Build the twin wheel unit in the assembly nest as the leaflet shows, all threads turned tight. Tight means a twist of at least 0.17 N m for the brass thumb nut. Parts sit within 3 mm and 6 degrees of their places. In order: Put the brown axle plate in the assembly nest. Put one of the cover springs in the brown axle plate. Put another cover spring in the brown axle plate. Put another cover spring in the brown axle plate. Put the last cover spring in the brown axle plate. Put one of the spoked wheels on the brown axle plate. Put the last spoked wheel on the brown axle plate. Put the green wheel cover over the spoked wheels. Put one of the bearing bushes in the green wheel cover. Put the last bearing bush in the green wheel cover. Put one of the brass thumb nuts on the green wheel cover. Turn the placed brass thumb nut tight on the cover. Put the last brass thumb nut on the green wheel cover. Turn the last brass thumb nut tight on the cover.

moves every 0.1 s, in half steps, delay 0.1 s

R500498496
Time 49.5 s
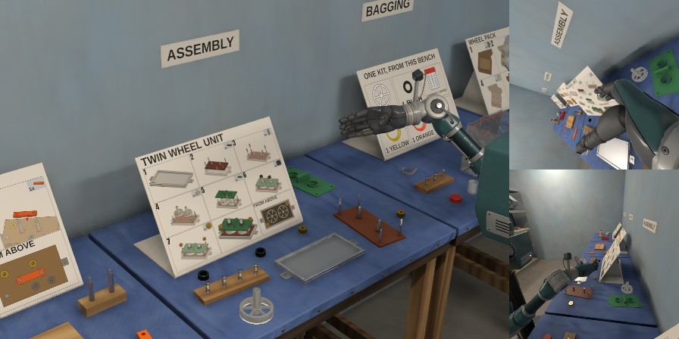C527 R571674674437497422424524561096t515488623i521606624m504606625r487607622l472604602e678722664

Rm500498500
Ri498500500m500481499r500489501l500498501
Ri496500500m500456485r500458494l502476507
Ri495500500m502444462r502436467l506446496
Rm502457456r503448447l507438468
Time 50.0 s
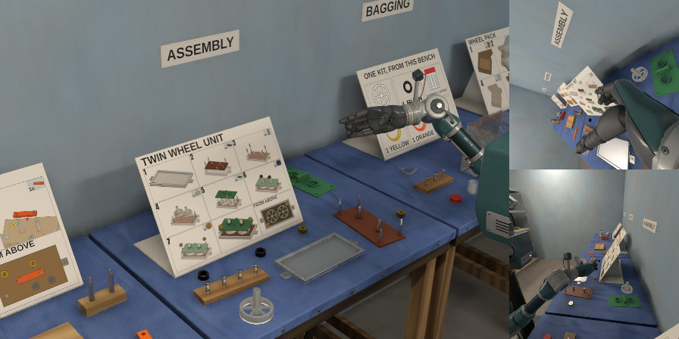C527 R571674673437497422424524560087t515488623i518605624m504574618r487579621l473591608e678722664

Ri498500500m502481468r502475456l504461454
Rl502488462
Rm500499494
Rm500500495r500501495l501500494
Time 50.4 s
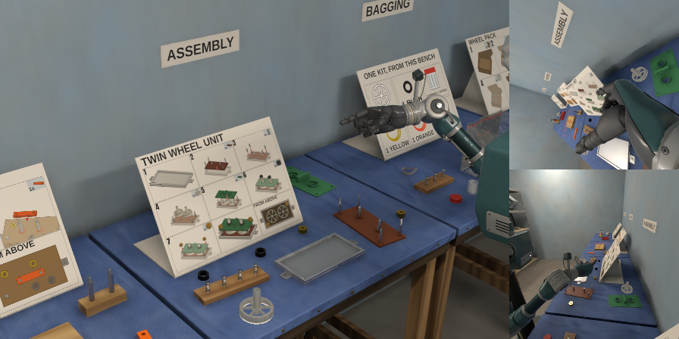C527 R571674673437497422424524560071t515488623i516605624m506544579r490539571l478539563e678722664

R500496498l500500498
R500486498e500486500
R500472496e500472498
R500460496e500460498
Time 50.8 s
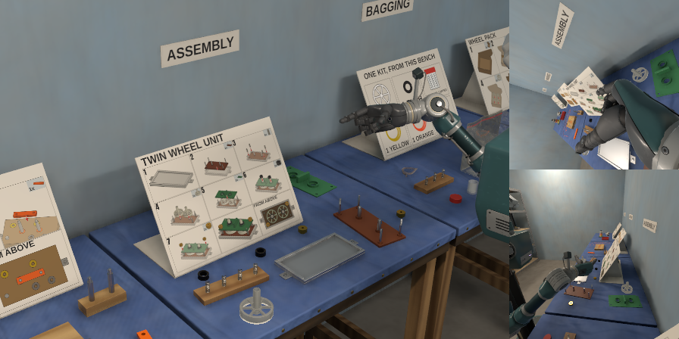C527 R571672674437497422424524560072t515488623i516605624m506544574r490540567l478539560e678721665

R500452496e500454502
R500446498e498452506
R500450496e498456504
R500456496e500458502
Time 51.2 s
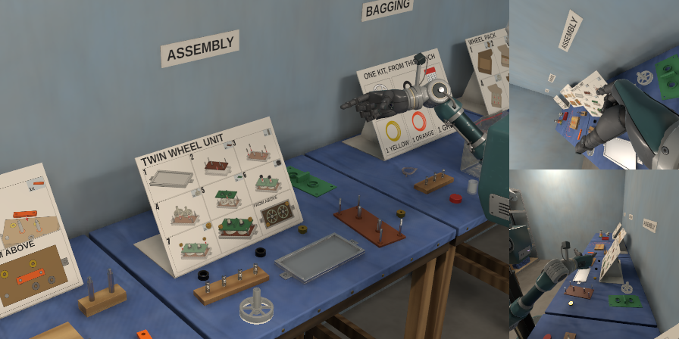C527 R571661674437497422424524560072t515488623i516605624m506544574r490540567l478539560e677711665

R500458496e502458500
R500458496e500458500
R500458496e500460500
R500460498e500460500
